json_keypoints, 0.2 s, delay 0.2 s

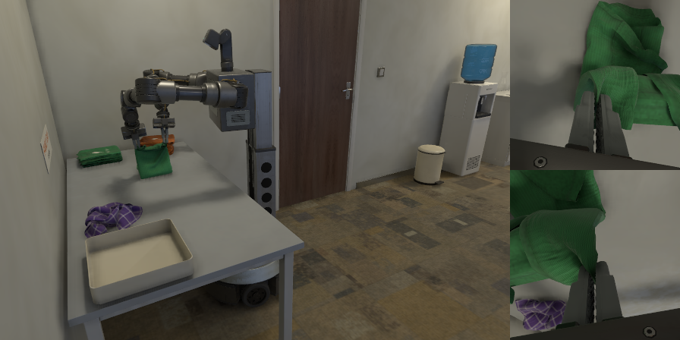R 394 -54 959, 3 41 -91, -99 -11 -8, 4. L 538 -18 957, -2 -44 -90, -99 -11 8, 5. Base. Camera 421 1768 1454, -26 -90 -36, -96 28 -2
{"right": {"points": [390.3, -104.1, 1068.4, 406.2, -53.2, 960.2, 382.0, -55.8, 958.1]}, "left": {"points": [540.8, 33.9, 1065.5, 525.9, -19.8, 958.5, 550.3, -17.0, 956.5]}, "base": [0.0, 0.0, 0.000]}

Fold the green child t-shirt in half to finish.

{"right": {"points": [398.1, -164.3, 1034.8, 411.8, -115.8, 925.4, 392.0, -118.1, 923.8]}, "left": {"points": [549.0, -22.9, 1030.0, 533.2, -77.6, 923.5, 559.2, -74.6, 921.4]}}
